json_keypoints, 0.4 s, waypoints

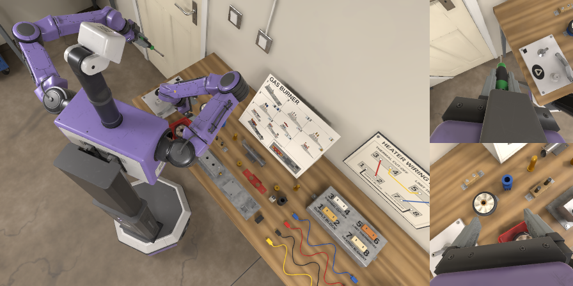R 404 -138 106, 32 -48 -82, -82 -57 1, 94. L 602 239 211, 40 -42 -82, -85 -50 -15, 25. Base. Camera -275 -451 1250, 44 13 -89, 40 -92 7
{"right": {"points": [365.5, -80.8, 204.2, 451.0, -105.8, 105.7, 357.3, -170.3, 106.5]}, "left": {"points": [554.5, 289.9, 309.1, 582.9, 228.0, 207.8, 621.2, 250.6, 214.7]}, "base": [0.0, 0.0, 0.000]}

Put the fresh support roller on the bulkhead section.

{"right": {"points": [373.2, -111.3, 203.7, 460.6, -95.5, 105.0, 405.7, -195.2, 106.0]}, "left": {"points": [554.3, 289.9, 309.5, 589.6, 232.1, 209.4, 614.3, 246.6, 213.9]}, "base": [-0.1, 0.0, 0.000]}
